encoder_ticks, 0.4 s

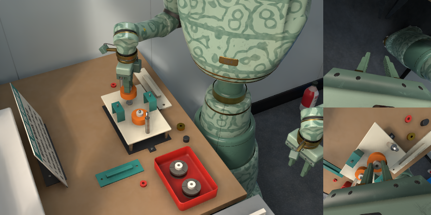R joints -25 -2 20 136 134 139 12, 188 -324 136, 1 -2 -100, -99 -15 -1, 23. L joints 16 53 -60 108 62 -83 39, 273 278 38, 0 0 -100, -60 -80 0, 40. Torso joints 466. Base. Camera 1163 128 1059, -68 -23 -69, -32 95 0
1763,2023,2270,3595,3567,3628,2187,23,2226,2649,1369,3278,2757,1107,2493,40,466,0,0,2048

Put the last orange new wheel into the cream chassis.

1759,1995,2278,3537,3631,3507,2238,0,2234,2584,1347,3314,2744,1014,2592,40,466,0,0,2048
